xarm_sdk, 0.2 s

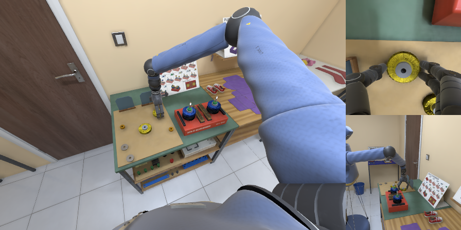R 792 -43 793, 0 0 -100, -99 -13 0, 81, tips 0 -53 176, 15 50 178, -15 50 178. Head -12 47. Camera 136 -20 1451, 66 -14 -73, -21 -98 0
arm.set_servo_cartesian([791.5, -43.2, 793.4, -180.0, 0.3, -82.6])
arm.set_gripper_position(451)
arm.move_thumb(0.0, -53.4, 176.3)
arm.move_index(15.2, 49.7, 178.0)
arm.move_middle(-15.2, 50.1, 178.1)
head.move(-12.0, 46.9)

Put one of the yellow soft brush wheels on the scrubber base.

arm.set_servo_cartesian([791.8, -42.8, 798.9, -180.0, 0.3, -82.6])
arm.set_gripper_position(366)
arm.move_thumb(0.0, -36.8, 175.3)
arm.move_index(15.2, 36.8, 177.0)
arm.move_middle(-15.2, 37.1, 177.1)
